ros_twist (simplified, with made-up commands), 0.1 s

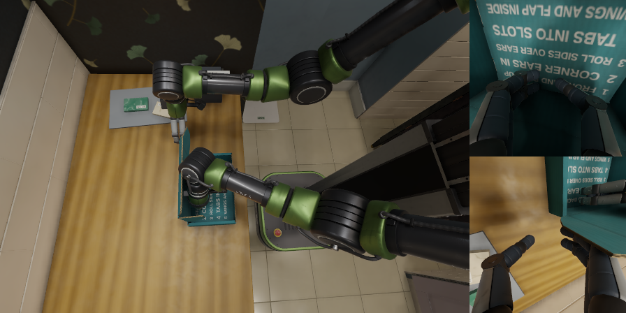R 613 -188 972, 0 43 -91, -1 91 43, 40, tips 0 -29 145, 12 28 147, -12 28 147. L 565 -11 884, 7 -23 -97, 2 97 -23, 23, tips 0 20 145, 12 -21 146, -12 -20 146. Base. Camera 505 143 1675, -8 -33 -94, -100 6 7

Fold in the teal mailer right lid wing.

right_twist: {linear: {x: -0.052, y: 0.001, z: -0.008}, angular: {x: -0.01, y: -0.18, z: -0.01}}
right_gripper: {position: 0.048}
right_thumb: {thumb_x: 0.000, thumb_y: -0.010, thumb_z: 0.000}
right_index: {index_x: 0.000, index_y: 0.021, index_z: 0.000}
right_middle: {middle_x: 0.000, middle_y: 0.013, middle_z: 0.000}
left_twist: {linear: {x: 0.000, y: 0.000, z: 0.000}, angular: {x: 0.00, y: 0.00, z: 0.00}}
left_gripper: {position: 0.045}
left_thumb: {thumb_x: 0.000, thumb_y: 0.000, thumb_z: 0.000}
left_index: {index_x: 0.000, index_y: 0.000, index_z: 0.000}
left_middle: {middle_x: 0.000, middle_y: 0.000, middle_z: 0.000}
cmd_vel: {linear: {x: 0.000, y: 0.000}, angular: {z: 0.00}}
